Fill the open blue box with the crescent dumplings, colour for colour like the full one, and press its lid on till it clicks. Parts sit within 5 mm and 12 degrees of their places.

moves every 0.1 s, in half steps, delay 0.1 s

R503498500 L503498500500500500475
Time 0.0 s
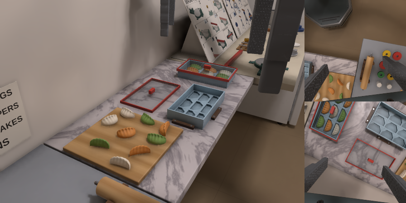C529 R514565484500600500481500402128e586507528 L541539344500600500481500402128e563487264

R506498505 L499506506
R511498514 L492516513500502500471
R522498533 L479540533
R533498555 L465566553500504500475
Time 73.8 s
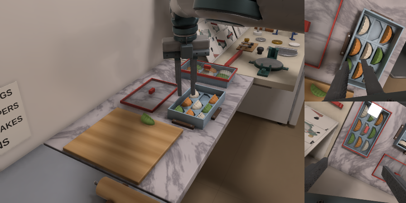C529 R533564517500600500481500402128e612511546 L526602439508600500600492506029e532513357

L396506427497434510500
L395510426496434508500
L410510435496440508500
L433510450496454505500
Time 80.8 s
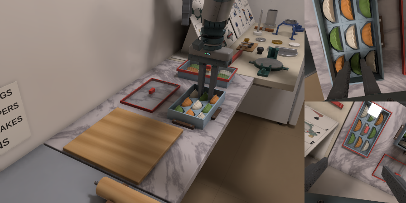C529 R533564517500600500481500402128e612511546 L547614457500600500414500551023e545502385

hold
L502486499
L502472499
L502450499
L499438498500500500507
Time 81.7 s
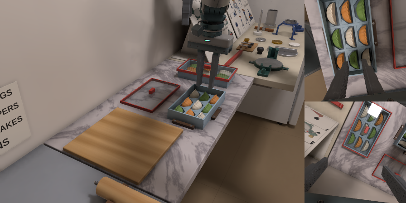C529 R533564517500600500481500402128e612511546 L544604458499600500414500551030e546496382

L400488519505498504500
L394492518
L395496520504498505500
L395502520504500505500
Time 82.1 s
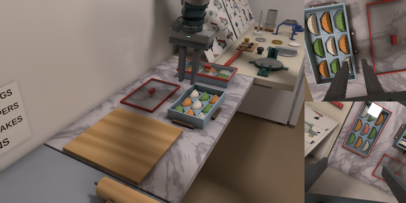C529 R533564517500600500481500402128e612511546 L528602461498600502413497550030e544501382

L395508520505500506500
L400512519505500506500
L419512515
L446510510
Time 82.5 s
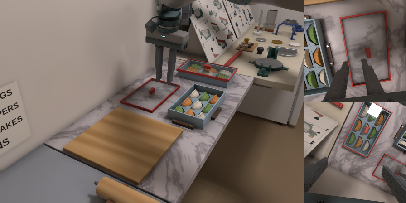C529 R533564517500600500481500402128e612511546 L509603465496600504413495550030e544511387

L474506505502500503500
hold
hold
hold
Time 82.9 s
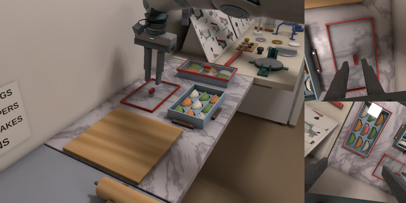C529 R533564517500600500481500402128e612511546 L502605467495600505413493550030e546517390

hold
L500528500e506538508
L499554498e505560514
L499560498e509566516
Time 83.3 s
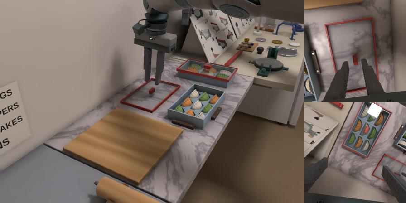C529 R533564517500600500481500402128e612511546 L502605467494600505414493550030e546518390

L499542498
hold
hold
L502498496
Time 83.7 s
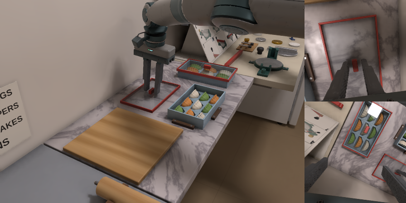C529 R533564517500600500481500402128e612511546 L501615467495600505414493550030e546526392

L502498496501500502477
hold
hold
hold
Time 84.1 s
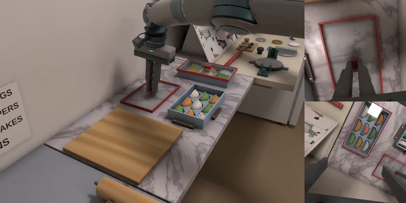C529 R533564517500600500481500402128e612511546 L501615467494600505414492550012e546526391

hold
L503498498500500500495
hold
hold
hold
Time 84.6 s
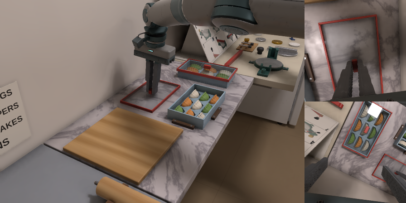C529 R533564517500600500481500402128e612511546 L501615467495600505414493550012e546526392

L504484495496500495500
L505468494493500488500
L506446495
L508432494
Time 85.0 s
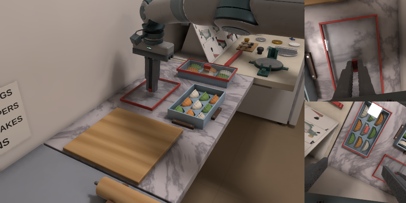C529 R533564517500600500481500402128e612511546 L501612467499600503413498550011e548527394

L518440487499500498500
L531462477
L549482466
L565488457
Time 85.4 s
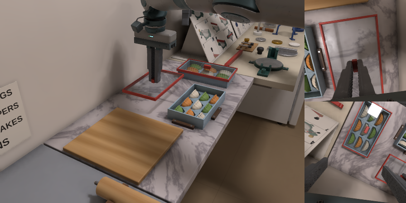C529 R533564517500600500481500402128e612511546 L504603465500600502413499550011e547520392

L576488449
L592490439
L604492433499502498500
L614496428
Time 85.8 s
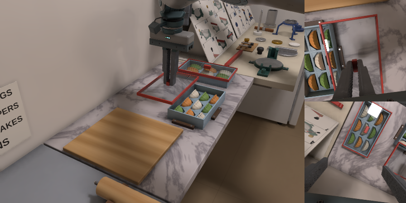C529 R533564517500600500481500402128e612511546 L518602456500600502413499550011e540509378

L609500429e492448449
L589504442e495464464
L562504459e499478478
L535504479
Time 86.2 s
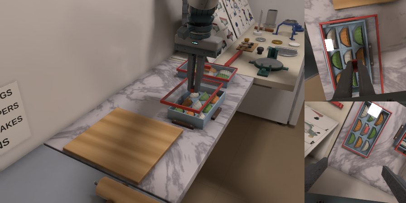C529 R533564517500600500481500402128e612511546 L536602445500600502414499551011e538498367

hold
hold
hold
hold
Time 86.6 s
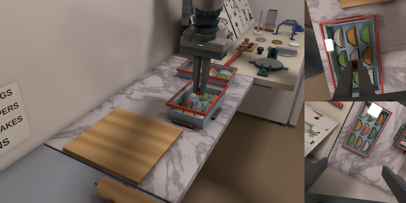C529 R533564517500600500481500402128e612511546 L538603444501600501414500550011e538497366

L503506498502500499500
L503514498
L502518496
L500516497
L502514499
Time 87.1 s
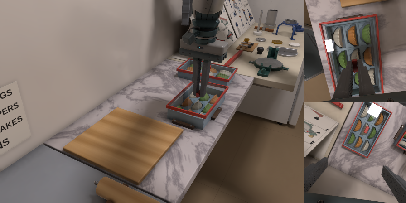C529 R533564517500600500481500402128e612511546 L539605443501600502414500550011e538498366

L502514499
L503514498
L502516496
L502520496
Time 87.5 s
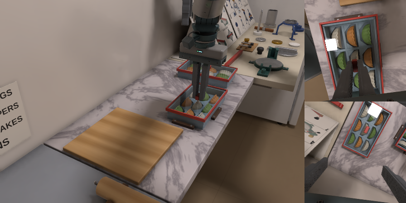C529 R533564517500600500481500402128e612511546 L538607444501600502414500550011e538500367

L502524496
L502526496
hold
hold
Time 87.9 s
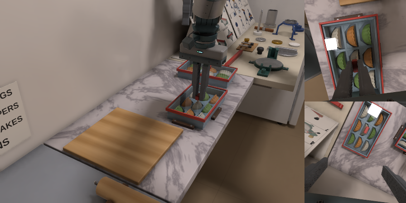C529 R533564517500600500481500402128e612511546 L538608444501600502414500550012e537500367

hold
hold
L502510496
L503500498500502500519
L503498498
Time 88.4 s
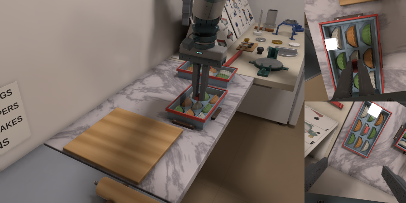C529 R533564517500600500481500402128e612511546 L538608444501600502414500550011e537501367

hold
hold
L505494496
L503480498
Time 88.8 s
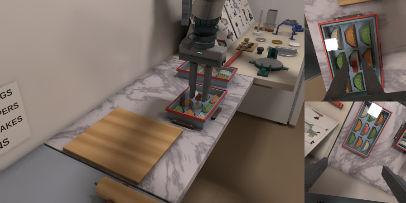C529 R533564517500600500481500402128e612511546 L538608444501600502414500551030e537500367

L500458497
L500428497
L500404497
L502398499
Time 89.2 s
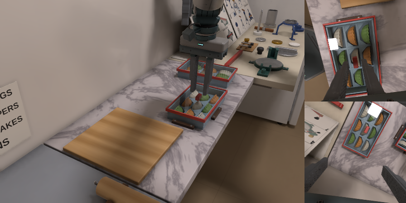C529 R533564517500600500481500402128e612511546 L538600443501600502414500551030e538497365

L503414498
L503446498
hold
hold
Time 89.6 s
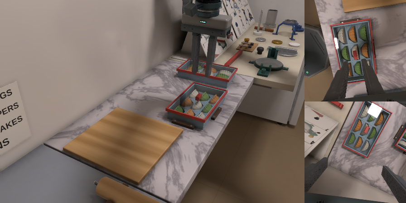C529 R533564517500600500481500402128e612511546 L539586444501600502414500551030e540488362

hold
hold
hold
hold
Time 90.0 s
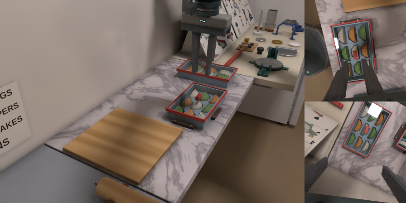C529 R533564517500600500481500402128e612511546 L538586444501600502414500551030e540488362

hold
hold
hold
hold
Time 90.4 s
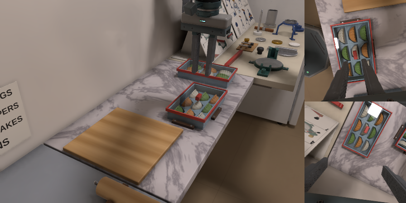C529 R533564517500600500481500402128e612511546 L538586444501600502414500551030e540488362

done
